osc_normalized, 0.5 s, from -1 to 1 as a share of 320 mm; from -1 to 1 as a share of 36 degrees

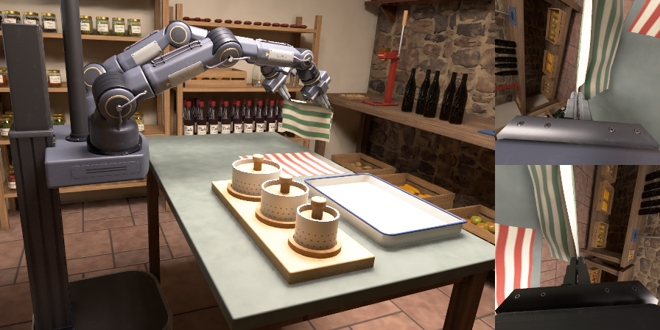R 821 -163 202, 67 14 -73, 72 15 68, 2. L 776 48 203, 66 14 -73, -72 -16 -68, 2. Base. Camera -77 -1349 417, 42 85 -31, 90 -43 5

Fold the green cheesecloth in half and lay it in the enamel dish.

[0.000, 0.003, 0.000, 0.000, 0.000, 0.000, 0.92, 0.000, 0.002, 0.000, 0.000, 0.000, 0.000, 0.93, 0.000, -0.005, -0.001]
